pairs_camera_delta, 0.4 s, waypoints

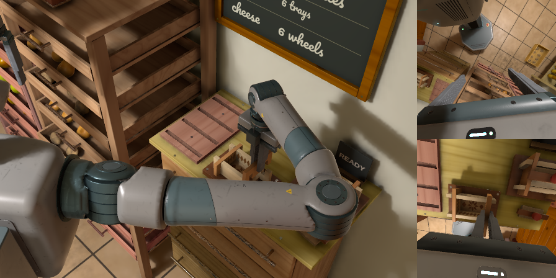R 139 73 1312, 0 68 73, 71 51 -48, 11. L -519 -152 1121, 0 68 73, -99 -9 9, 128. Base. Camera 1128, 0 -68 -74

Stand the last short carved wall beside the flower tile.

R: position x=+1 y=+19 z=+18 grip=-11 | L: position x=+0 y=+0 z=+0 rotation rx=+0.0 ry=+0.0 rz=+0.0 | base forward=+0 left=+0 turn_left=+0.0
